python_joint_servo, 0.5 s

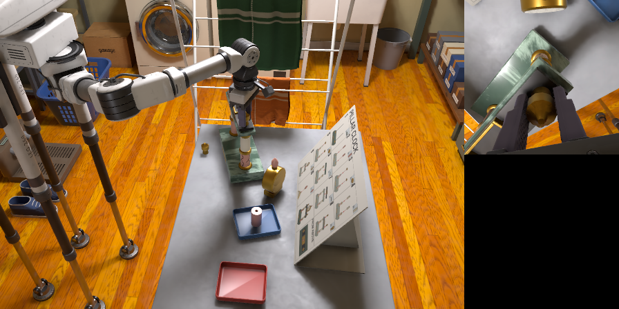R joints 38 106 -88 92 -74 91 64, 772 86 235, 0 -1 -100, -16 -99 0, 27. Torso joints 657. Camera 1057 -924 1005, -23 72 -66, 96 29 -2
arm.servo_j([0.662, 1.857, -1.540, 1.600, -1.288, 1.596, 1.110])
arm.gripper.move(0.027)
torso.move(0.657)

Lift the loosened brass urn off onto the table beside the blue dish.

arm.servo_j([0.656, 1.790, -1.479, 1.595, -1.353, 1.653, 0.084])
arm.gripper.move(0.000)
